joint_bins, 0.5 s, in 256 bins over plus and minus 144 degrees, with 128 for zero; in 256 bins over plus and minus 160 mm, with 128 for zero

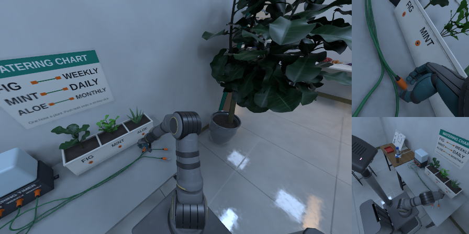R joints 43 35 30 113 52 12 -103, 515 -52 15, 6 -7 -100, 86 52 2, 28, tips 13 19 104, 18 60 105, 3 60 105. Torso joints 525. Base. Camera 5 102 688, 59 -50 -63, -65 -76 0

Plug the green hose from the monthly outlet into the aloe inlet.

130 128 132 131 130 125 126 90 128 128 128 128 128 128 128 128 128 128 128 128 128
